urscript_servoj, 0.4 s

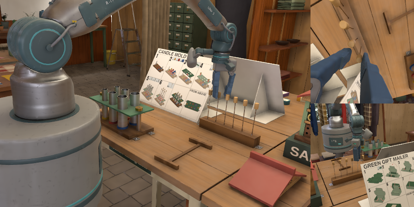R joints -19 57 69 0 54 -55, 683 227 158, -1 0 -100, -96 27 1, 30. Torso joints 283. Base. Camera 60 -791 522, 31 89 -33, 95 -32 3
servoj([-0.3338, 0.9929, 1.2078, 0.0021, 0.9427, -0.9683])
rq_move(170)
set_torso([0.283])
set_base([0.000, 0.000, 0.0000])

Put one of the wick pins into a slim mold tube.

rq_move(221)
